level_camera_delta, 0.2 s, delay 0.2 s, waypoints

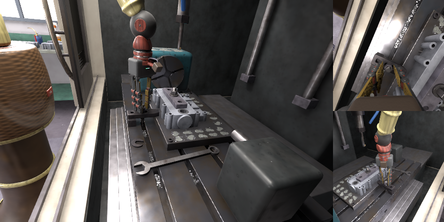R -72 280 567, 0 100 0, 71 0 71, 33. Camera 359, 4 47 88, 100 -8 0

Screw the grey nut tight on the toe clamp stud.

R500500500500478500484
